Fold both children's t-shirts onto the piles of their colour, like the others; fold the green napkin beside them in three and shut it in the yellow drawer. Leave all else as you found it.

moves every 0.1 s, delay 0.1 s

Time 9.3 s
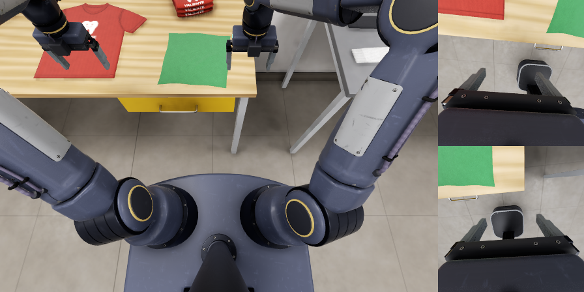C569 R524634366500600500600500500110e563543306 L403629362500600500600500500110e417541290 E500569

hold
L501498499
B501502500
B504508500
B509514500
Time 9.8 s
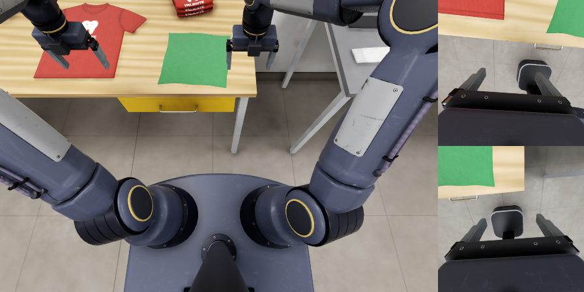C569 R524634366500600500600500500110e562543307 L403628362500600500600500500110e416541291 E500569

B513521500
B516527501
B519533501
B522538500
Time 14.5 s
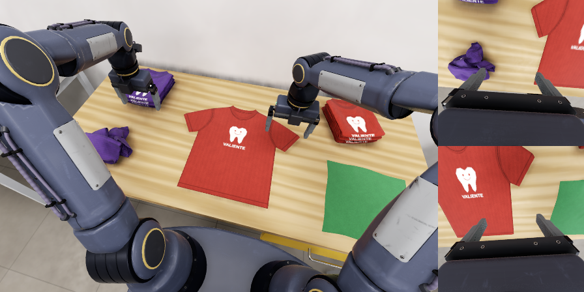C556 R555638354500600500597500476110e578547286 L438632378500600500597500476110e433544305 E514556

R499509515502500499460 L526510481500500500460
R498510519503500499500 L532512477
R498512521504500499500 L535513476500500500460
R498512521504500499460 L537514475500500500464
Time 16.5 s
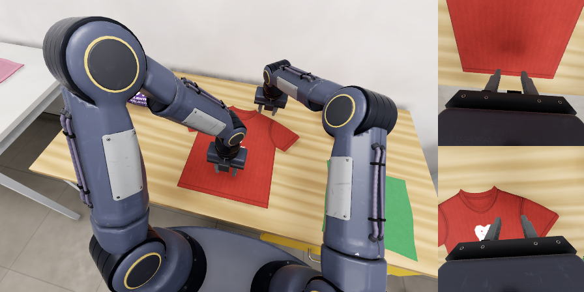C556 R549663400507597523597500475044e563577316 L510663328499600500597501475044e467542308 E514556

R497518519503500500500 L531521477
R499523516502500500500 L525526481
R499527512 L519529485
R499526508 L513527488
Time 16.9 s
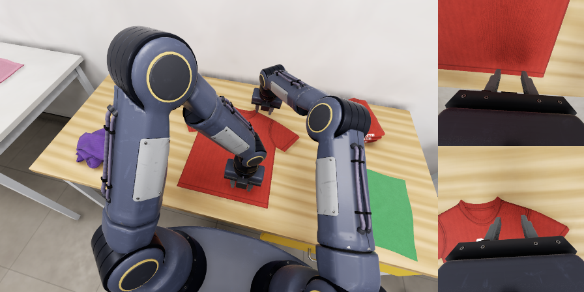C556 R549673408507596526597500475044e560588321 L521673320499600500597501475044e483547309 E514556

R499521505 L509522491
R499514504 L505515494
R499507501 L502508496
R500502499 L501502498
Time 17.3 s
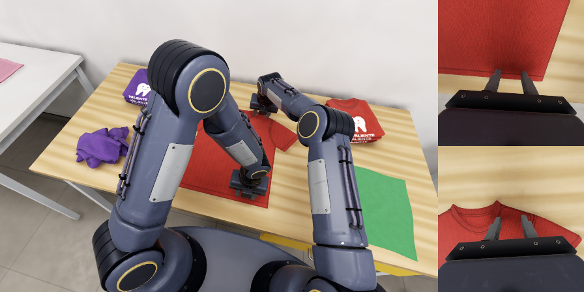C556 R548680410506596526597500475044e559595322 L524681317500600500597500475044e491551310 E514556

hold
R500499499
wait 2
R499498498 L499499499
hold
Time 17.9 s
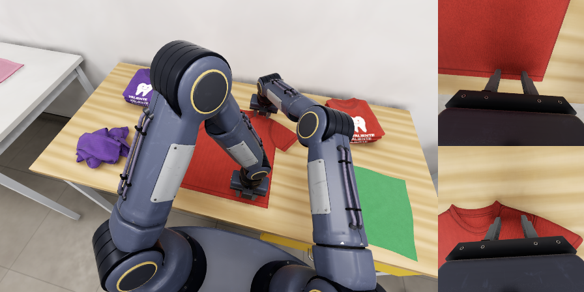C556 R548680410506596526597500475044e559594322 L524681317500600500597500475044e491551310 E514556

hold
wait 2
R499500499 L500500499
R499502500 L500501499
R500502500 L500502499
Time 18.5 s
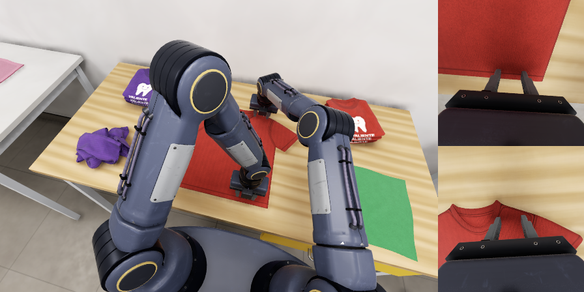C556 R548680410507596526597500475044e559595323 L524681317500600500597500475044e491552310 E514556

R501502500 L500502499
R500502500 L499502499
R500503500 L499502499
R500503500 L499502499
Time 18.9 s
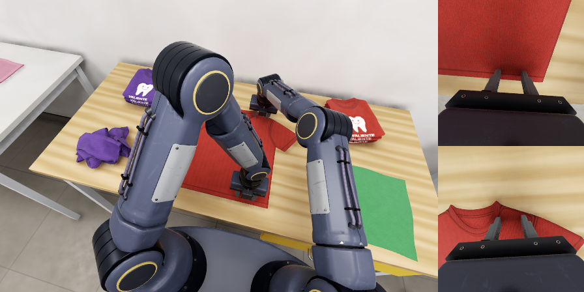C556 R548682410506596526597500475044e559596323 L524682317500600500597500475044e492552310 E514556

R500503499 L500502499
R500502499 L500502499
R500502500 L500502499
hold
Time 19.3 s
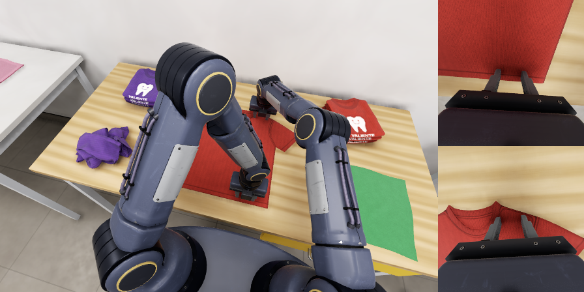C556 R549683410507596526597500475044e559598323 L524683317500600500597500475044e493553311 E514556

hold
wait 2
R500501499 L500501499
R500502499
L500502499
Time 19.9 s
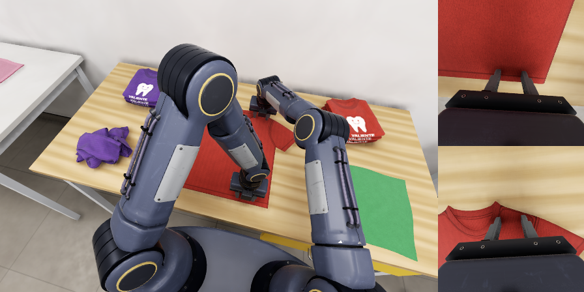C556 R549683411506596526597500475044e559598323 L524684317500600500597500475044e493553311 E514556

hold
R500502500 L499501500
hold
R500503499
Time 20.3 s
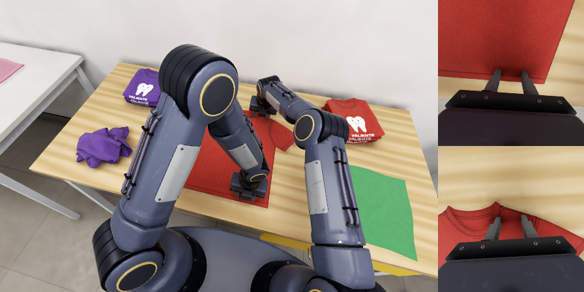C556 R549683411507596526597500475044e558598324 L524684317500600500597500475044e493553311 E514556

L500502499
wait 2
R500503499500500499490 L499502499500500500490
R500503499500500499490 L499501499500500500490
R500502499500500500490 L499501500500500500490
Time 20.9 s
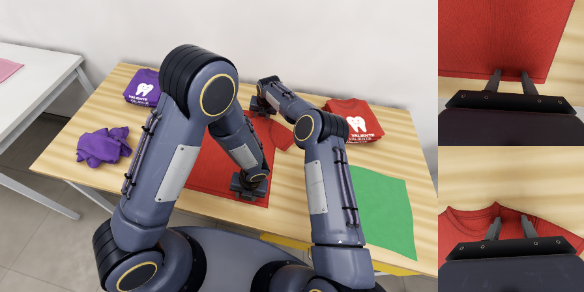C556 R549683411507596527597500475044e558598324 L524684317500600500597500475044e493553311 E514556

L500502499
R500503499 L500502499500500500490
R500503498500500500490 L499502499500500500490
R500503498500500500490 L499501499500500500490
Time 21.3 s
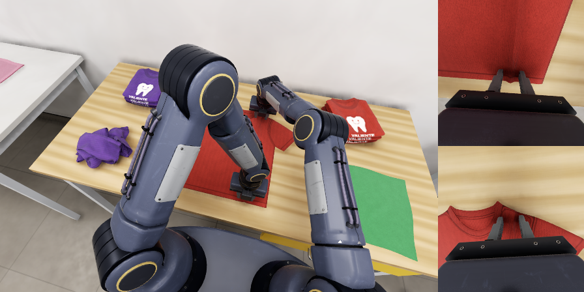C556 R549683411507596527597500475034e559598324 L524684317500600500597500475034e493553311 E514556

R500503499500500500490 L499501499500500500490
L499502499500500500490
R499503498500500500490 L499502499500500500491
R499503498500500500490 L499502499500500500492
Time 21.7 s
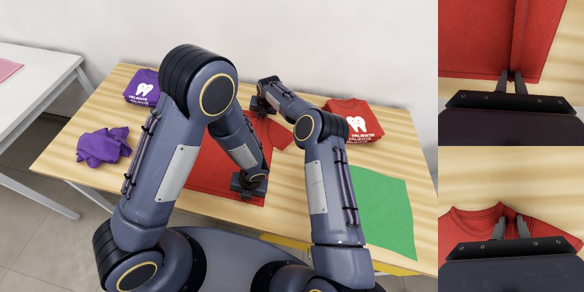C556 R549683411507596527597500475023e559598324 L524684317500600500597500475010e493553311 E514556

R500503498500500499490 L499502499500500500495
R500503498499500499493
R500503498499500500494
hold
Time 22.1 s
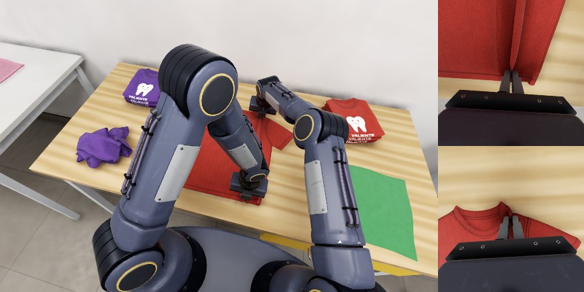C556 R549683411507596527597500475005e558598324 L524684317500600500597500475004e493553311 E514556

hold
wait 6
R500504499
hold
R500503498
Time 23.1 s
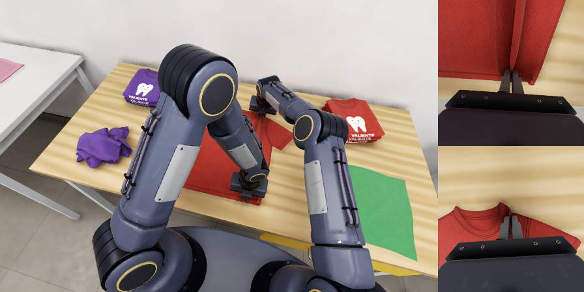C556 R549683411507596527597500474005e558599324 L524684317500600500597500475004e493553311 E514556

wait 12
R500504499
hold
R500503498
hold
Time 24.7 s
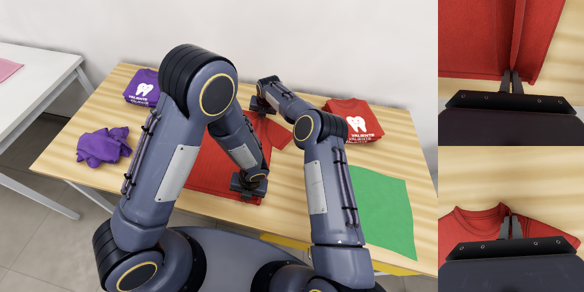C556 R549683411507596527597500474005e558598324 L524684317500600500597500475004e493553311 E514556

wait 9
R500504499
hold
R500503498
hold
hold
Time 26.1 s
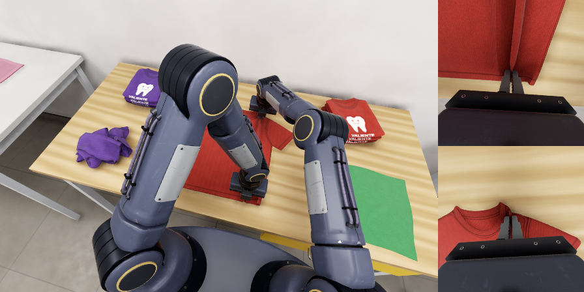C556 R549683411507596527597500474005e558598324 L524684317500600500597500475004e493553311 E514556

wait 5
R498498499 L497496499
R496492499 L495490499500500501500
R493483499 L492482498
R491476498 L491476498
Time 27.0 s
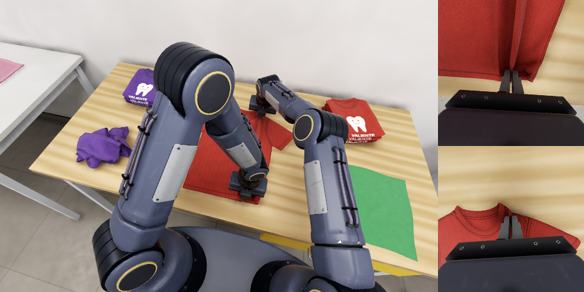C556 R548681411507596526597500475004e557596323 L523681317500600500597500475004e489550309 E514556

R491472499501500500495 L491472498
R491472499501500501500 L491473498
R493472499501500502500 L492473499
R493472498502500503500 L493472499
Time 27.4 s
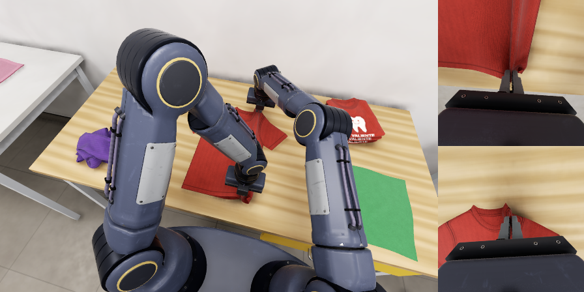C556 R544670411506596527597501474004e557590321 L519670317500600500597500475004e479543306 E514556

R493472498502500503500 L494472498
R493471499502500503500 L493473497
R493471499502500502500 L493472498
R494472498502500502500 L494472498
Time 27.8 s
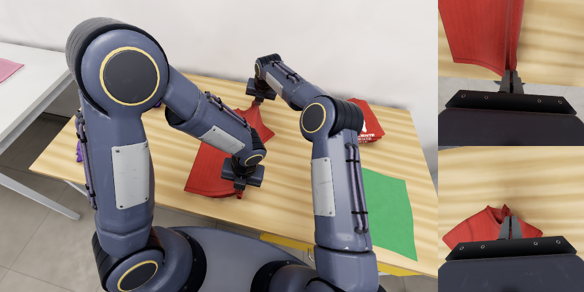C556 R541658411502595530597506474003e557582319 L516658316500600500597500475004e468538300 E514556

R493473498502500503500 L494473498
R493472499502500503500 L494473499
R493471498502500503500 L494472498
R495471498502500503500 L495472498
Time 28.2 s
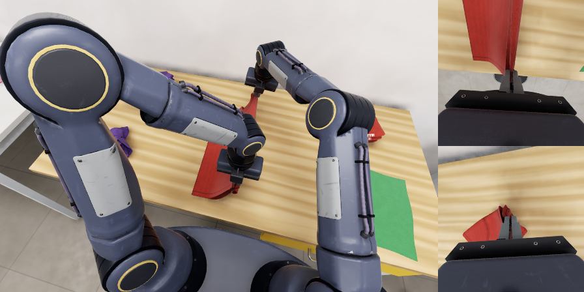C556 R538647411499595533596510475003e558576316 L514646316500600500597500475004e458535294 E514556

R498473498502500503500 L498473497
R500473498503500503500 L500473497
R502472496503500504500 L503473496
R504472495502500504500 L505473496
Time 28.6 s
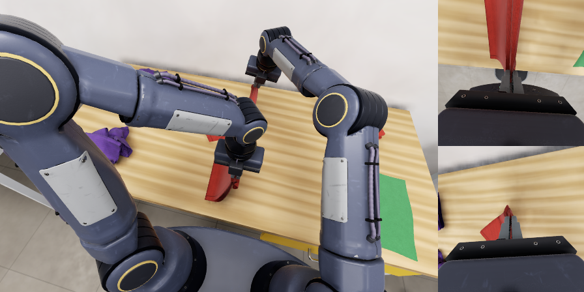C556 R537635410495593536596515475003e560570312 L513635316500600500597500475004e452534289 E514556

R506471496502500504500 L506472496
R506473496502500504500 L506473496
R506472496502501504500 L507473495
R506472496502501504500 L507473495
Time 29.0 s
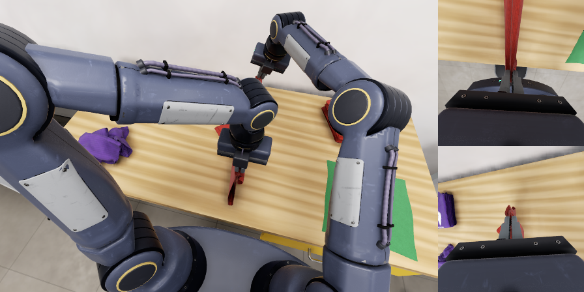C556 R540623409489592539595522475003e564566309 L515623314500600500597500475004e449533286 E514556

R506471496502500504500 L506472496
R506472496502500504500 L506472495
R506471496503500504500 L506473495
R506472495503500504500 L506473495
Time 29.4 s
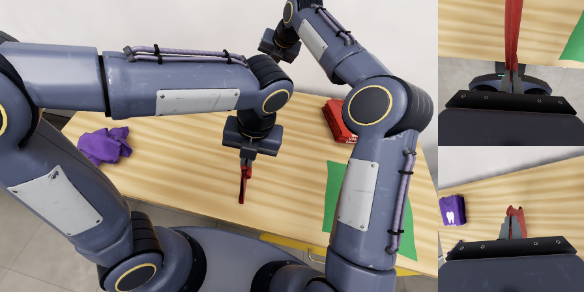C556 R542612407484590541593527476003e567562305 L518611313500600500597500475004e448533284 E514556

R505475496502500504500 L506476496
R505479497501500503500 L505479496
R503483497501500502500 L504484497
R502487498501501502500 L502488497
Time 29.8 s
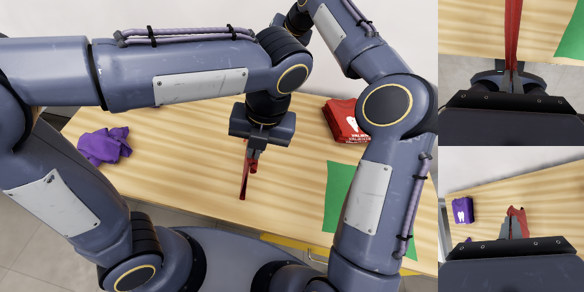C556 R545602406480588543592533476003e569560303 L520602311500600500597500475004e448533284 E514556

L501494498
R500498499
hold
hold
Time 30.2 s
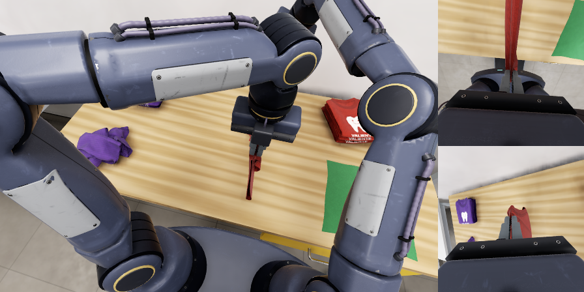C556 R545600406479587544591534476003e569559303 L521599311500600500597500475004e448533284 E514556

hold
hold
hold
hold
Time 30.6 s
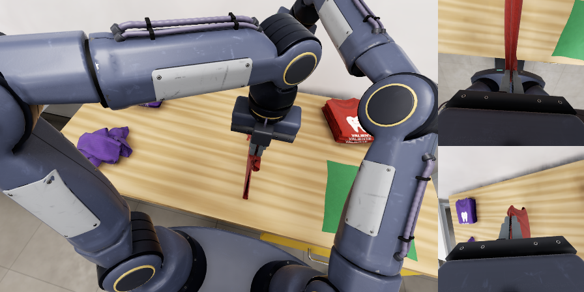C556 R545600406479587544591534476003e569559303 L521599311500600500597500475004e448533284 E514556

hold
hold
hold
hold
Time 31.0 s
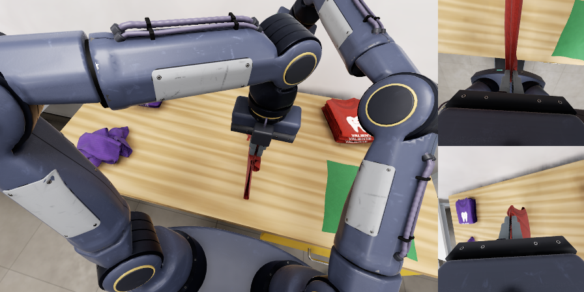C556 R545600406479587544591534476003e569559303 L521600311500600500597500475004e448533284 E514556

hold
hold
R497502499501500500500 L497502499
R494505500 L494506500
R490509501 L490510501
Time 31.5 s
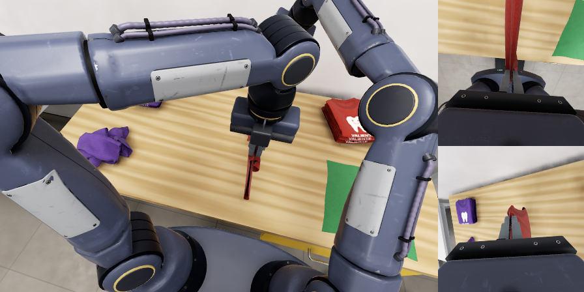C556 R544601406479587544591534476003e569559303 L520601311499600500597500475004e447533284 E514556

R488512503501500501500 L488512502
R487513503 L487513503
R487513503501500501500 L487514502
R487513502 L487514502
